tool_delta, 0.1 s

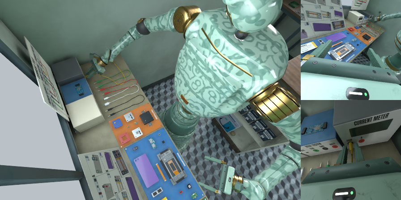R -365 915 626, -74 53 -42, -50 0 87, 22. L 309 785 22, -88 29 37, 38 -3 92, 110. Base. Camera 961, 6 90 44, 100 -7 0

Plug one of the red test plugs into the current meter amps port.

R500500498500500500500 L500500500
